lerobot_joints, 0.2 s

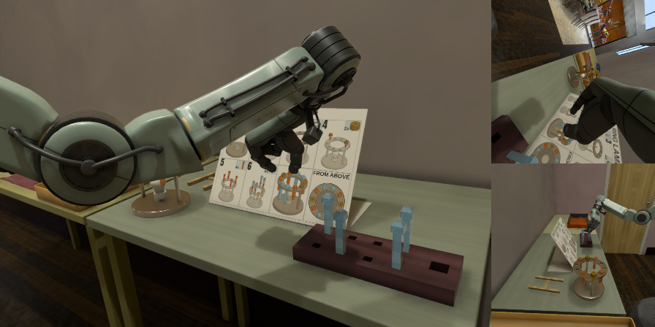R joints 16 47 63 51 -108 -126, 755 -24 176, 49 24 -84, -44 90 1, 13, tips 19 34 148, 20 79 150, 8 52 89, -13 49 80. Torso joints 630. Base. Camera 297 -530 397, 56 77 -29, 79 -61 -9
{"j1.pos": 16.2, "j2.pos": 47.3, "j3.pos": 62.8, "j4.pos": 51.0, "j5.pos": -108.0, "j6.pos": -125.6, "grip.pos": 11, "thumb_x.pos": 19.4, "thumb_y.pos": 33.9, "thumb_z.pos": 148.2, "index_x.pos": 20.5, "index_y.pos": 78.9, "index_z.pos": 149.6, "middle_x.pos": 7.8, "middle_y.pos": 52.5, "middle_z.pos": 89.2, "ring_x.pos": -13.5, "ring_y.pos": 48.6, "ring_z.pos": 79.8, "t1.pos": 630.2, "forward.pos": 0.0, "left.pos": 0.0, "turn_left.pos": 0.0}

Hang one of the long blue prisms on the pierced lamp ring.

{"j1.pos": 20.1, "j2.pos": 48.6, "j3.pos": 59.8, "j4.pos": 50.0, "j5.pos": -107.0, "j6.pos": -127.0, "grip.pos": 11, "thumb_x.pos": 19.2, "thumb_y.pos": 33.7, "thumb_z.pos": 148.2, "index_x.pos": 20.4, "index_y.pos": 78.2, "index_z.pos": 149.5, "middle_x.pos": 7.8, "middle_y.pos": 52.4, "middle_z.pos": 89.3, "ring_x.pos": -13.5, "ring_y.pos": 48.6, "ring_z.pos": 79.9, "t1.pos": 630.2, "forward.pos": -0.1, "left.pos": 0.0, "turn_left.pos": 0.0}
